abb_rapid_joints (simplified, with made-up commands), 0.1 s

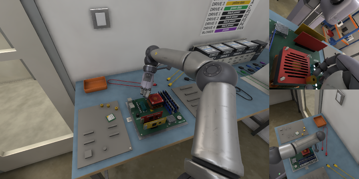R joints 132 47 27 68 155 101 50, 453 -310 58, 0 -1 -100, -65 76 -1, 11, tips 15 23 90, 14 56 91, 5 37 62, -8 34 55. Torso joints 654. Base. Head -30 42. Camera 124 -44 477, 64 -37 -67, -50 -87 0
MoveAbsJ [132.1,46.7,27.2,67.8,154.9,100.9,49.8], v10, fine, tool0;
g_MoveTo 10.9;
Set_thumb [14.6,22.9,90.2];
Set_index [14.5,55.9,91.4];
Set_middle [5.5,36.8,62.3];
Set_ring [-8.5,33.7,55.4];
Set_torso [653.8];
Set_base [0.0,0.0,0.0];
Set_head [-30.1,42.0];

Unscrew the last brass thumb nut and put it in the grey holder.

MoveAbsJ [140.1,61.8,30.5,79.2,150.6,84.3,84.4], v800, fine, tool0;
g_MoveTo 11.2;
Set_thumb [14.4,22.7,90.3];
Set_index [14.6,55.9,91.5];
Set_middle [5.5,36.6,62.1];
Set_ring [-8.5,33.8,54.6];
Set_torso [652.5];
Set_base [-0.1,-0.1,0.0];
Set_head [-30.2,42.0];
